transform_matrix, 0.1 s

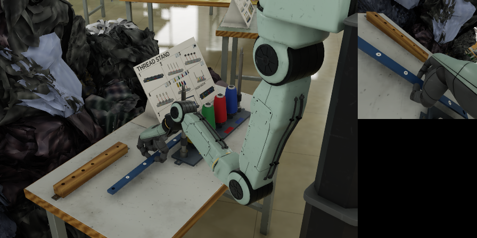R 597 -64 787, 0 0 -100, 99 15 0, 8, tips 23 36 129, 24 74 131, 8 53 79, -14 49 71. Camera -336 761 1695, 60 -62 -51, -72 -69 -1
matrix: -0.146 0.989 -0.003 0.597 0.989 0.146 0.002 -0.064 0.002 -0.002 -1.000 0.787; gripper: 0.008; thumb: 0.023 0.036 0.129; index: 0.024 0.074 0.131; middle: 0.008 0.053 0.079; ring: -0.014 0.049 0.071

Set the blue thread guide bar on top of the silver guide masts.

matrix: -0.146 0.989 -0.005 0.597 0.989 0.147 0.003 -0.064 0.004 -0.005 -1.000 0.789; gripper: 0.000; thumb: 0.023 0.044 0.126; index: 0.025 0.066 0.127; middle: 0.008 0.053 0.077; ring: -0.014 0.050 0.068
